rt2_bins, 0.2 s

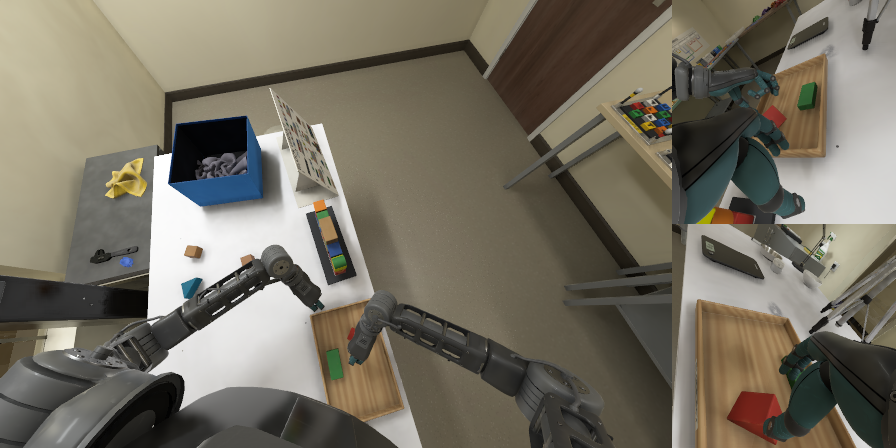R 143 -90 77, -4 1 -100, -98 17 4, 60, tips 15 9 125, 23 84 125, 6 85 125, -10 40 65. L 230 120 103, 0 -1 -100, 43 90 -1, 62, tips 15 -8 125, 24 -85 126, 7 -85 126, -10 -40 66. Base. Head 17 69. Camera 213 17 904, 35 11 -93, 30 -95 0

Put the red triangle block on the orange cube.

0 128 129 128 127 120 128 94 128 128 128 128 128 128 128 128 128 128 128 128 120 109 127 127 127 100 92 128 128 128 128 128 128 128 128 128 128 128 128 128 128 128 128 128
